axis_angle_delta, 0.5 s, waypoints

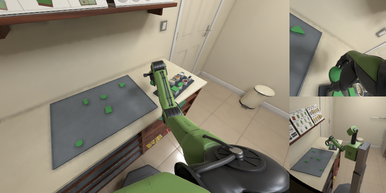R 673 -276 98, -2 -15 -99, 99 -12 0, 48, tips 15 13 125, 23 76 125, 6 76 125, -10 40 59. Base. Head -18 48. Camera 125 -25 592, 64 -21 -74, -31 -95 0

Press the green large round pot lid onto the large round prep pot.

position: 1.3 -12.2 0.0; rotation: -0.04 -0.01 -1.00 14.9; gripper: 3.4; thumb: 0.3 3.3 -0.8; index: -0.2 -1.8 -0.4; middle: 0.0 -1.7 -0.5; ring: 0.0 0.1 -0.2
base: 0.0 0.0 0.0
head: 0.2 0.1
